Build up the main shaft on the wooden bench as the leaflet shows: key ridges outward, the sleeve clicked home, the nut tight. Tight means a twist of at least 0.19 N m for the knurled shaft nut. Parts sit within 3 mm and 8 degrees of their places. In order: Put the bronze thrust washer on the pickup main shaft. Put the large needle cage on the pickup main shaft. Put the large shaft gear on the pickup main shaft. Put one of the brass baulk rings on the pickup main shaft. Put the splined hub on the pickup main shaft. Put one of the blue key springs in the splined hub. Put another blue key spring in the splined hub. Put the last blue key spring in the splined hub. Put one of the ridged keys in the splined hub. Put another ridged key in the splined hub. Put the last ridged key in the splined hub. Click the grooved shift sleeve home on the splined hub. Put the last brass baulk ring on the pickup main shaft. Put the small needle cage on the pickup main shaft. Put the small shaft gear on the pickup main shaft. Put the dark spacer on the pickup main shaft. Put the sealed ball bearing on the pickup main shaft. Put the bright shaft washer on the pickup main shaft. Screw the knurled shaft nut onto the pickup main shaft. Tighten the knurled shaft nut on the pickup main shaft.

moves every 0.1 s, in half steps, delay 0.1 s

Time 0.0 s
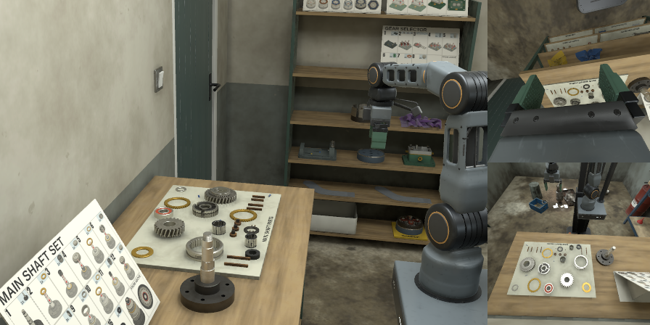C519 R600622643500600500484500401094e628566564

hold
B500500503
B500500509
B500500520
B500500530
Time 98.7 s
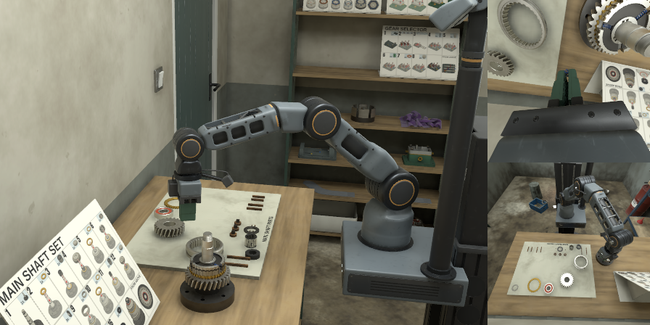C519 R468655576499600499527499404005e549594600

R515528393499490498500
R514530423
R511530459500498500500
R508520488
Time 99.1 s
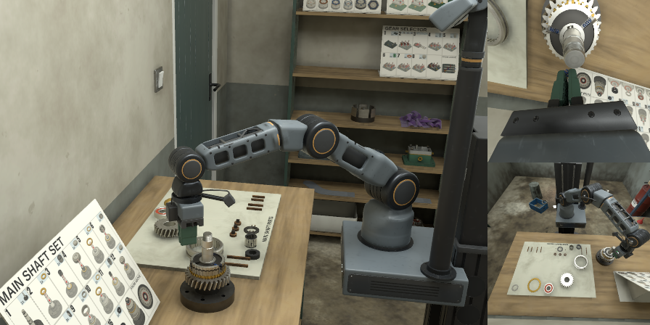C519 R471660554501600500535499406005e547602589

R504512499
hold
R500502500
hold
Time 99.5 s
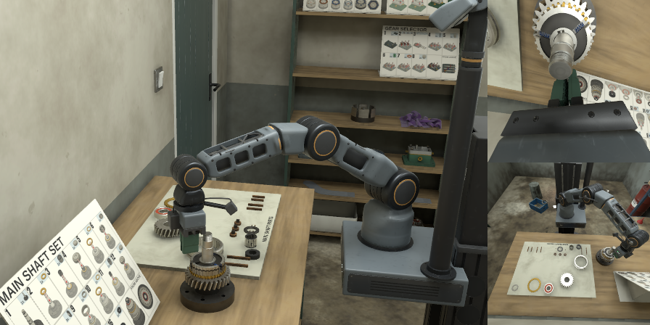C519 R472663552500600500536500407005e547602588

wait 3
R503510501
R503522501
R503530501
R502532499502498499500
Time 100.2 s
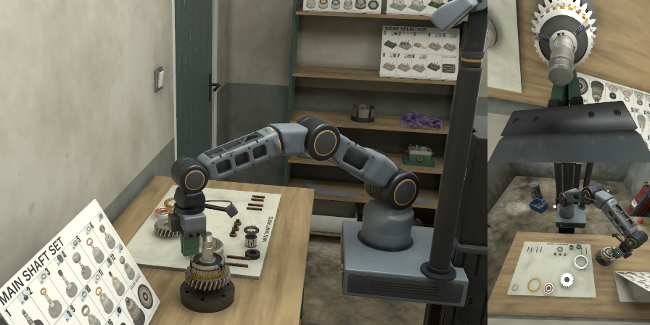C519 R472665552500600500536500407005e547602588

R502526499
R502516499
hold
hold
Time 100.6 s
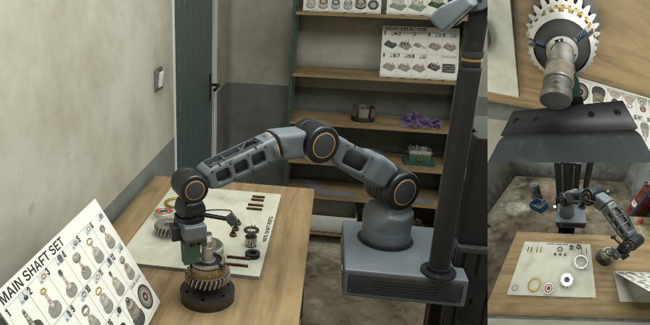C519 R472670552501600501537500407005e546603588

R500502500500500500511
hold
hold
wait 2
R500502500
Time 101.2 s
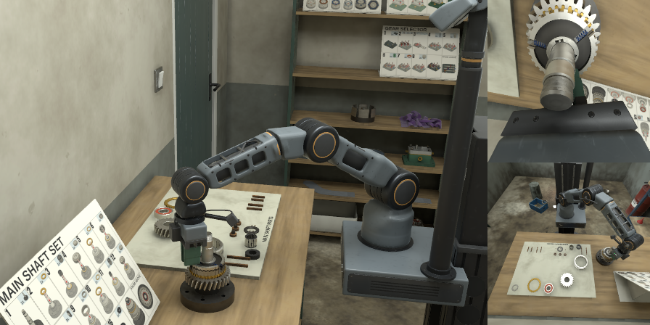C519 R472670552501600501537500407015e546603588

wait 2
R500488500
R500470500
R500440500
R501414502
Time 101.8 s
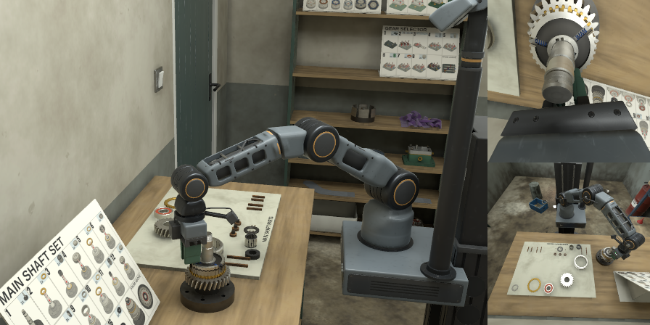C519 R472668552501600501537500407016e547603588

R501392502
R503386512500500500514
R512412545500498500500
R523446583500494500500
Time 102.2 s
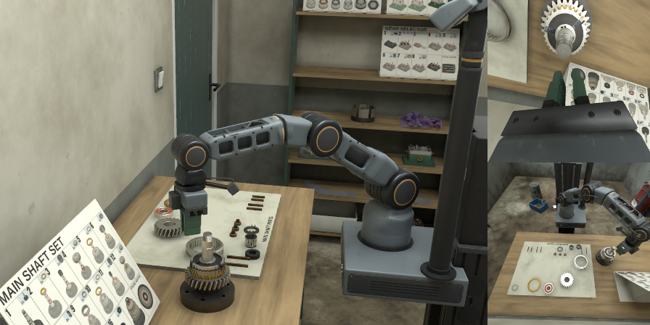C519 R473647553500600501537500407016e549599589

R531484608499486498500
R534510616500476500500
R533528614500464500500
R532534612500456500500
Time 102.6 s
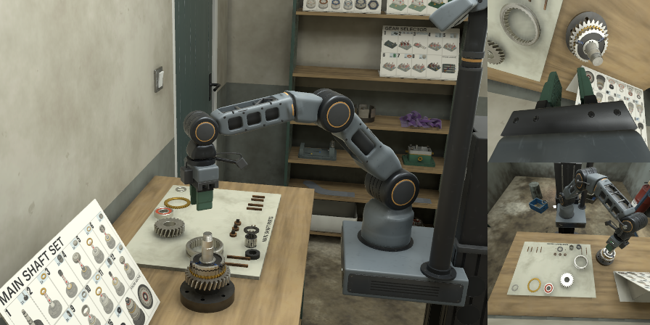C519 R479642573500600500546500411030e558585600

R531540608502450499500
R530546606502446499500
R529550605500444500500
R529552603500444500500
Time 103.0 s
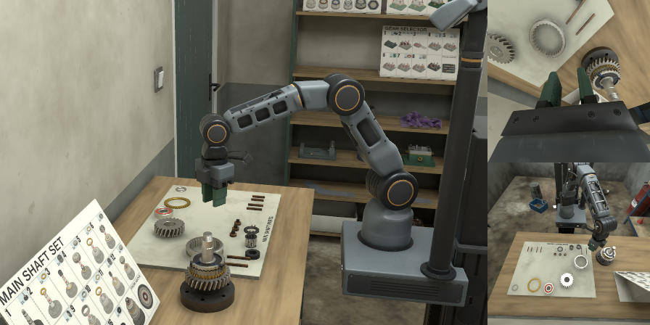C519 R485650595500600500573500432030e565578610

R530556600500446500500
R529560598502450499500
R528566596502456499500
R527570595500464500500
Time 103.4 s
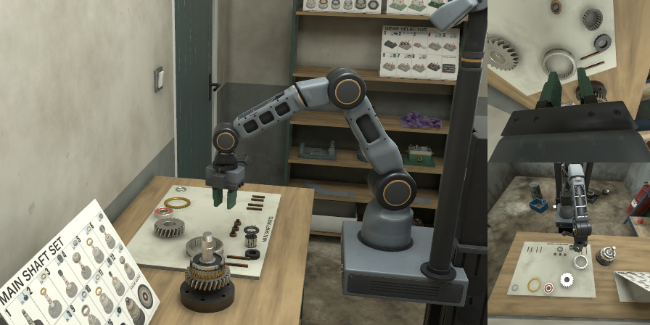C519 R492662616500600499593499465030e568576617

R524574581501476502500
R519570563501486502500
R511556537
R504536516
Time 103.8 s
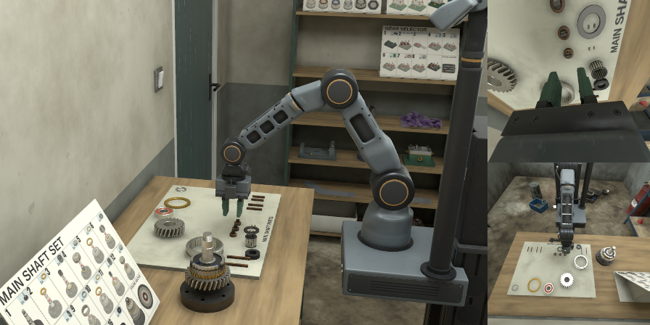C519 R497677633500600499599500483030e565578623

R501518504502500499500
R501508502
hold
hold
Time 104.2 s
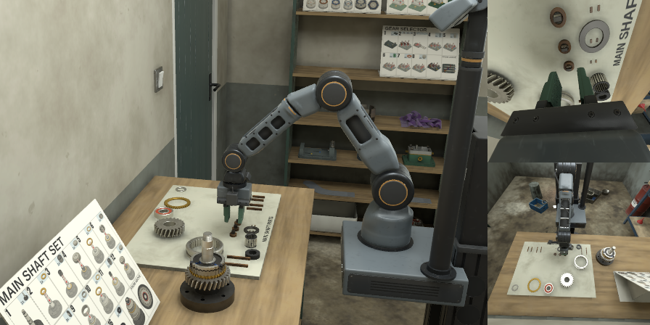C519 R498682635500600500599500484030e562580625

hold
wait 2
R499516498500500500492
R499534498
R499540498
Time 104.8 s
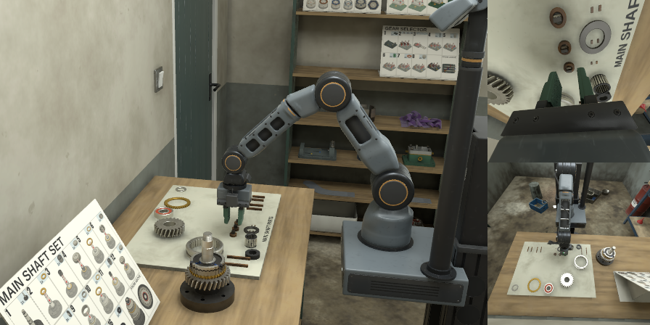C519 R498684635500600500599500484030e562580625

R500534500
R500520500
R500510500
hold
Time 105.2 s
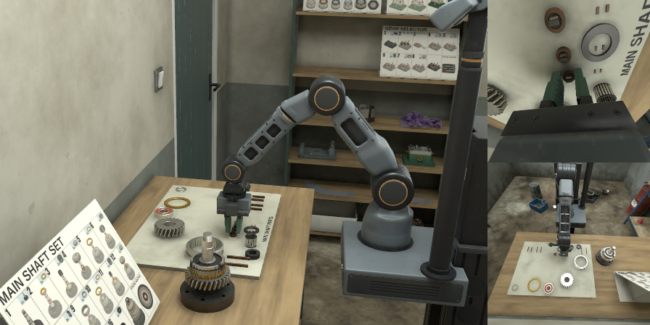C519 R497690635500600500599500484022e558583625

hold
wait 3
R500490500
R501478502
R500456506
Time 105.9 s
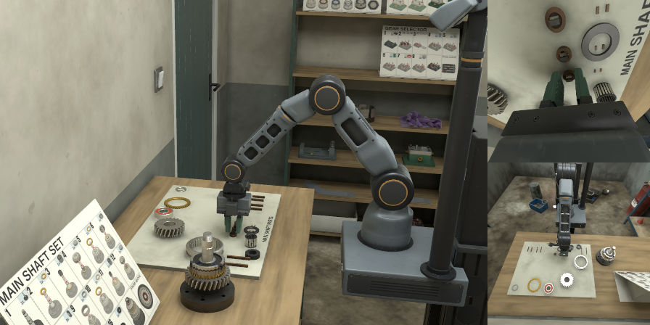C519 R497689635500600500599500484022e558583625

R502444514500500500508
R504456537
R509480555
R507502545
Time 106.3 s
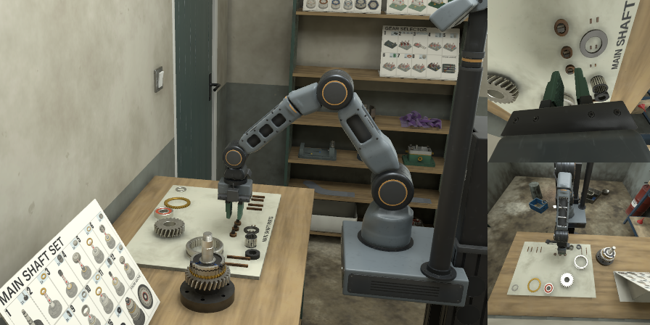C519 R498680640500600500599500484022e563579626

R503510523
R500512506
hold
R501502502
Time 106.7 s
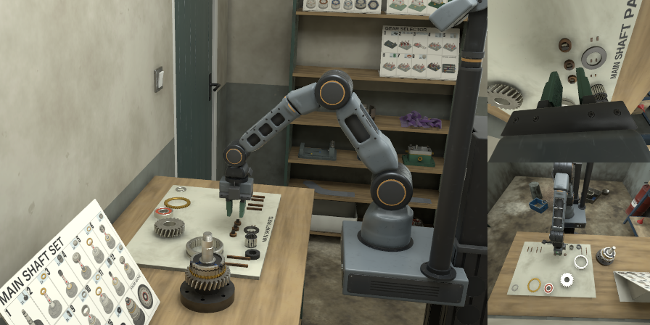C519 R499682645500600500599500484030e563580628

hold
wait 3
R500508500500500500492
R500518500
R500532500
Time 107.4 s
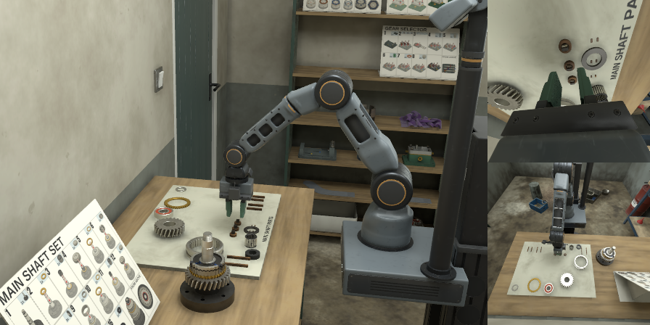C519 R499682645500600500599500484030e563580628

R501538502
R503532501
R502520499
R500510500
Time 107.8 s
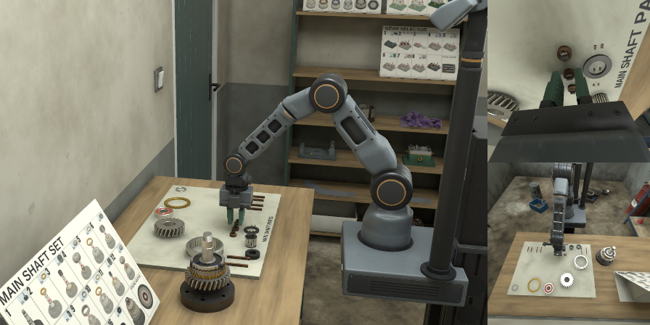C519 R499689645500600500599500484022e559583629

hold
hold
R500500500
hold
hold
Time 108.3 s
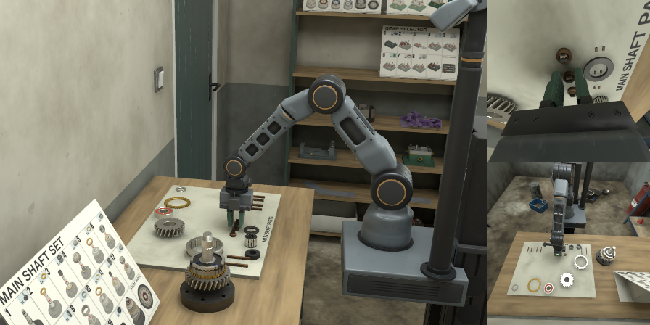C519 R499691645500600500599500484022e559583630

hold
R500500500500500500478
hold
hold
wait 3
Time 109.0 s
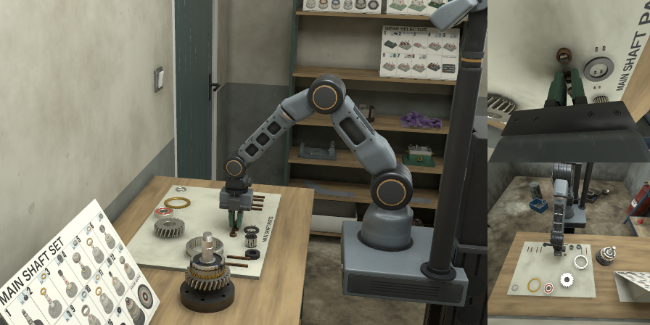C519 R499691645500600500599500484010e559583630

hold
hold
R500492500
R500478500
R499452492500502500500
